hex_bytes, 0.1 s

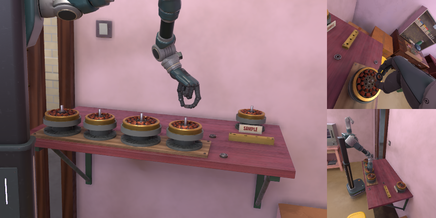R 105 302 1323, 0 100 0, 89 0 -46, 23, tips 14 28 124, 24 67 125, 6 65 125, -10 43 55, -22 42 51. Base. Camera 478, 1 24 97, 100 -4 0

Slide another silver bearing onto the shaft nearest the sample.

7FF7F580F800800800EAC800800800800800800800800800800800800800800800800800800
